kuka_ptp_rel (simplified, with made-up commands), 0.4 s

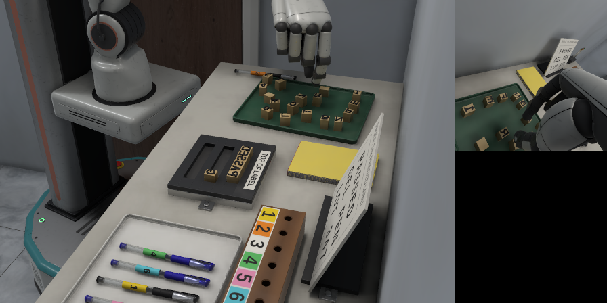R joints -13 -2 111 -61 66 63, 595 -2 85, 4 -5 -100, 67 -74 7, 7, tips 29 44 177, 30 88 178, 7 57 90, -14 54 83, -30 54 78. Torso joints 295. Camera 1029 -981 598, -46 70 -55, 84 54 -2

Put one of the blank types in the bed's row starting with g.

PTP_REL {A1 -8.10, A2 11.84, A3 -12.13, A4 -6.60, A5 24.89, A6 14.01}
GRIP(7.4)
